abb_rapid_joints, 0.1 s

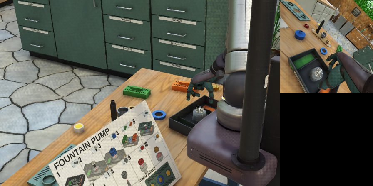R joints 55 43 1 114 72 38 -142, 385 -244 109, 2 1 -100, 92 39 2, 59, tips 15 2 125, 19 95 127, 5 56 109, -10 40 66, -21 39 59. Torso joints 743. Base. Camera -493 985 1017, 61 -61 -50, -73 -68 -4
MoveAbsJ [54.9,42.7,1.2,113.9,72.3,38.4,-141.8], vmax, fine, tool0;
g_MoveTo 58.9;
Set_thumb [14.7,1.7,125.5];
Set_index [18.5,94.6,126.6];
Set_middle [4.6,56.5,108.6];
Set_ring [-10.2,39.9,65.9];
Set_little [-21.2,38.5,59.2];
Set_torso [742.8];
Set_base [0.0,0.0,0.0];

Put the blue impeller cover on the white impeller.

g_MoveTo 96.0;
Set_thumb [14.6,-12.1,123.4];
Set_index [23.5,105.6,124.6];
Set_middle [6.6,104.5,125.6];
Set_ring [-9.9,39.9,65.6];
Set_little [-20.9,38.5,59.2];
